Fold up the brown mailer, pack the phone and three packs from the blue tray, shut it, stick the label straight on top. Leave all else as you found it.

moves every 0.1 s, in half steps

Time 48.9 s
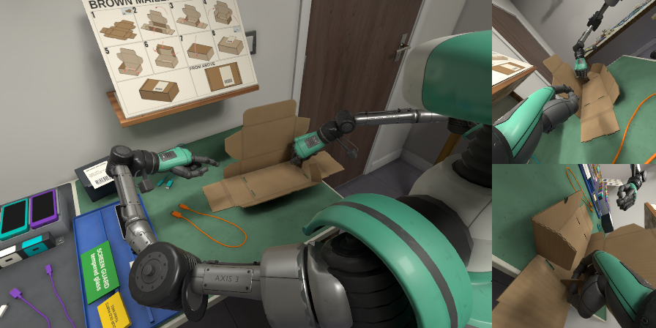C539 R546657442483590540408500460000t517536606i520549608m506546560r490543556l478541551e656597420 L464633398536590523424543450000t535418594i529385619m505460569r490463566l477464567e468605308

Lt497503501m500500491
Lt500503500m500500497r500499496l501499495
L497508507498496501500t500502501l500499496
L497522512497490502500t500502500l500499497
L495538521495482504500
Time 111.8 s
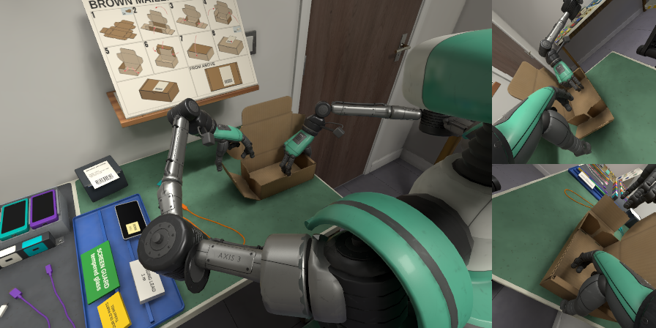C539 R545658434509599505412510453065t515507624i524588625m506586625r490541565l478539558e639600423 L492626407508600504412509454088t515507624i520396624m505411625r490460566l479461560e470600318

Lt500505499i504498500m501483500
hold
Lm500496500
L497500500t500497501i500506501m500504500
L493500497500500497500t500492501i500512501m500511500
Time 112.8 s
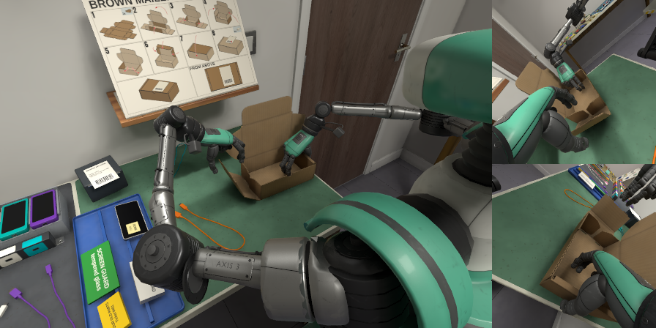C539 R545658434509599505412510453065t515507624i524588625m506586625r490541565l478539558e639600423 L486626404516598508413518454063t515494624i524417625m506415625r490460566l479461560e468601313

L462502481506500488500t500488500i500505500m500510500
L462502481506500488500t500491500i500505500m500505500
L462502481505500487500t500497500m500503500
L463506480505500487500t500502500i500501500
L466516483505500487500t500495499i500503499m500505499r500500499l500499499
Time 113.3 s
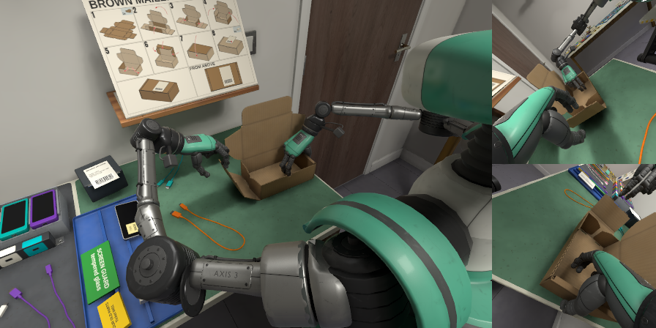C539 R545658434509599505412510453065t515507624i524588625m506586625r490541565l478539558e639600423 L477626399527595514416530455043t515483624i524425625m506424625r490460566l479461560e468603308

L473528487506500488500t500498500i500501500m500501500r500500499l500499500
L489538495506500488500t500494500i500503500m500502500l500500499
L502544503506500488500t500501500i500499500m500498500r500500501l500500501
L510548507505500489500i500499500m500499500
L513546508504500492500
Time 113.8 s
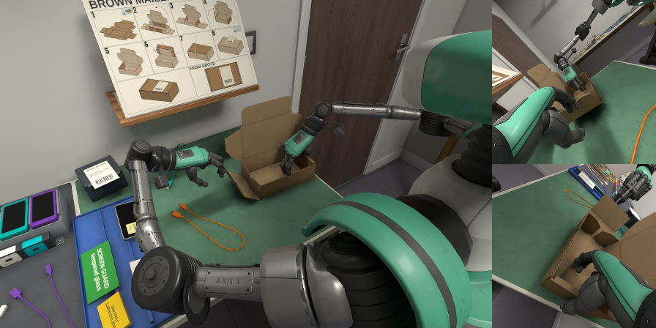C539 R545658434509599505412510453065t515507624i524588625m506586625r490541565l478539558e639600423 L475635398536591519419541457039t515480624i524426625m506426625r490460566l479461560e469608307

L514544509504500492500
L513542508504500492500
L509538506503500493500e506512501
L507526507502500496500
L511512509502500496500
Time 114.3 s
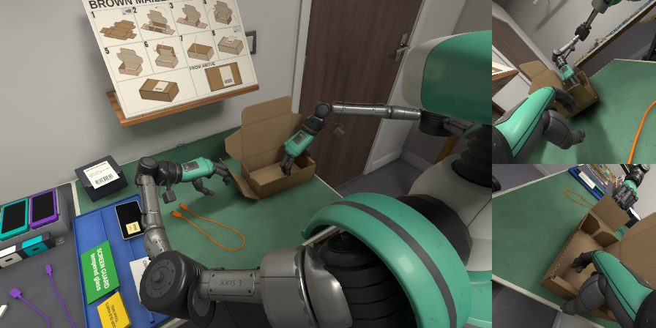C539 R545658434509599505412510453065t515507624i524588625m506586625r490541565l478539558e639600423 L478644400542588522422547458040t515481624i524426625m506426625r490460567l479461560e471612307

L522500514503500493500
L534492520508500487500
L543488526512500482500
L547488528510500480500
L550490528507500483500
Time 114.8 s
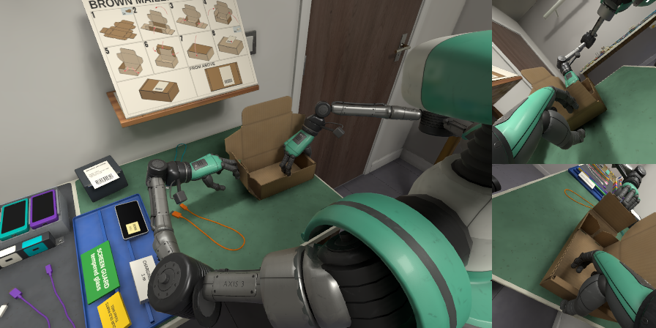C539 R545658434509599505412510453065t515507624i524588625m506586625r490541565l478539558e639600423 L487642404552581527428558462040t515481624i524426625m506426625r490460567l479461560e473616309

L550492528505498487500
L550494528506500491500m500499500
L550500528e508508511
L547508528498500501500
L542510524494500509500
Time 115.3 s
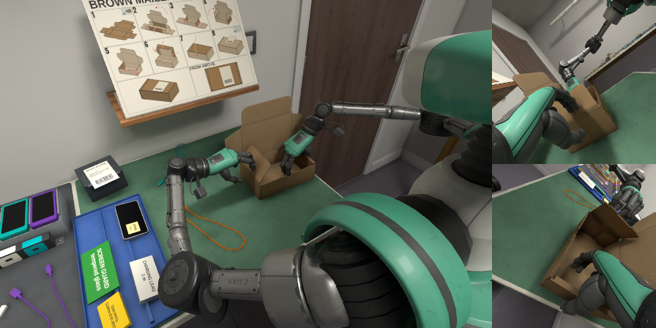C539 R545658434509599505412510453065t515507624i524588625m506586625r490541565l478539558e639600423 L500641411556577529432564464040t515481624i524426625m506426625r490460567l479461560e476619312

L535512522490500517500
L530516518487500527500
L525522514485500528500
L514524509489500523500m500498501
L507526507492500513500m500499501
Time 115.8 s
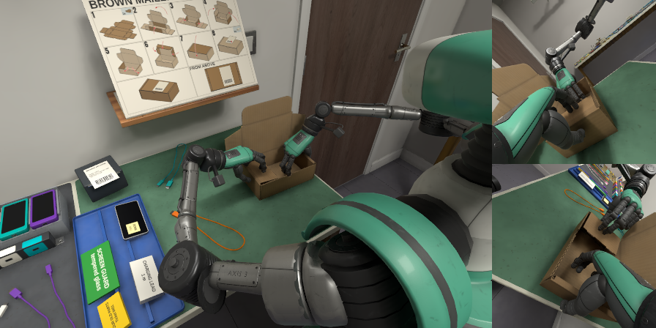C539 R545658434509599505412510453065t515507624i524588625m506586625r490541565l478539558e639600423 L507645415541589521422546459041t515481624i524426625m506425625r490460567l479461560e475616315

L501526504m500500501
L501528502498500504500
L500530500498500504500
L501528502496500505500m500501500
L500528503493500510500
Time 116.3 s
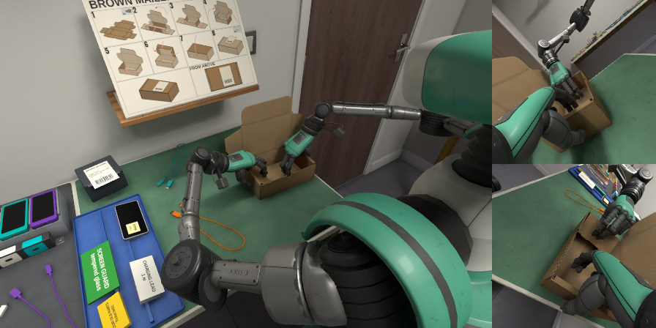C539 R545658434509599505412510453065t515507624i524588625m506586625r490541565l478539558e639600423 L507651415537591519420542458042t515482624i524425625m506424626r490459565l479461560e476617316

L500534503491500514500
L501536502487500517500t500496500i500502500m500503499r500501501l500500499
L501536502488500514500t501493500i499503500m500504499r500501501l500500497e499490508
L498534501490500507500r500501500
L497530500t500493499i500503499m500503499r500501500l501499497
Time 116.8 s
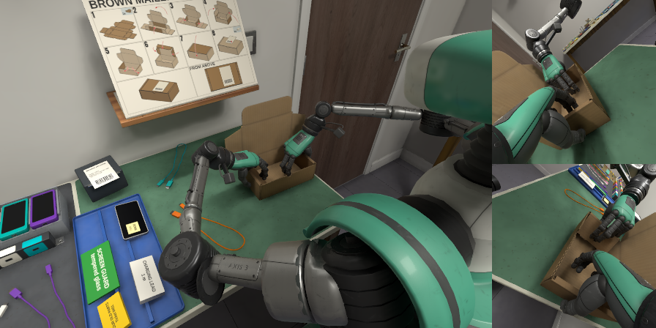C539 R545658434509599505412511453065t514507624i523589625m506586625r490541565l478539558e639600423 L507653415524596515415528456038t515480624i523427625m506428625r490458559l478461557e475614318

Lt500495499i500501500m500501500r500500501l501499498
Lt500497499l501499498
L497526500495498496500t500498500i500499501m500499501r500501503
L499520498494498499500t500489498i500503499m500503499r500502504
L497510500491500504500t501487498i500504499m500504499
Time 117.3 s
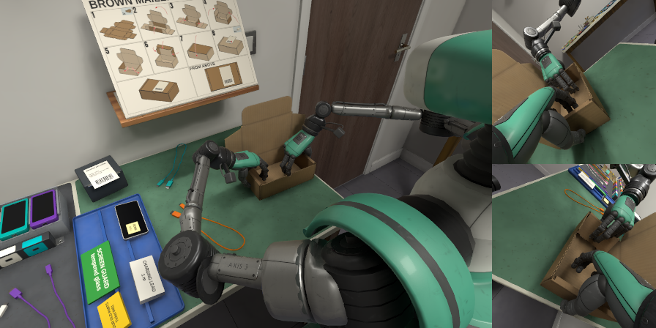C539 R545658434509599505412510453065t514507624i523589625m506586625r490541565l478539558e639600423 L507653415522596514415526455038t515481624i523428625m506428625r490457557l479460555e475613318

L497502500488500511500t501486498i500505499m500506499
L500496500486500515500t501486498i500505500
L500496500488500514500t501485497i499506499m500506498
L498496501491500511500t501485497i499507499m500507498r500500501
L497496500493500510500t501484496i499507498m499508498
